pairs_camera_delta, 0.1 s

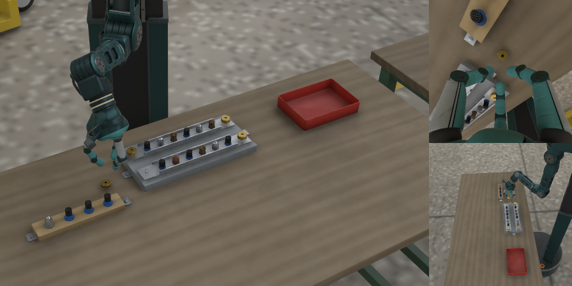R -260 43 1780, -4 78 63, -65 -49 58, 27, tips 0 -22 152, 19 11 152, -19 11 152. Base. Camera 1229, 4 -78 -63

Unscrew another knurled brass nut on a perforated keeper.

position x=+17 y=-22 z=+20 rotation rx=-0.3 ry=+6.2 rz=+5.0 grip=+4 thumb thumb_x=+0 thumb_y=-1 thumb_z=+1 index index_x=+2 index_y=+1 index_z=+1 middle middle_x=-2 middle_y=+1 middle_z=+1
